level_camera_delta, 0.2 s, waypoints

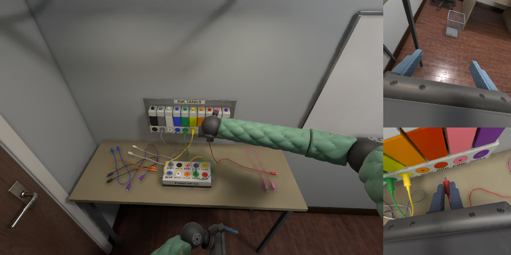R 92 649 689, 5 81 58, 100 -1 -8, 12. L 183 860 249, 86 50 -4, -4 0 -100, 99. Base. Camera 1672, 0 65 76, 100 0 0

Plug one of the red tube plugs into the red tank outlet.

R499504508500497500488 L500500500 B500500500
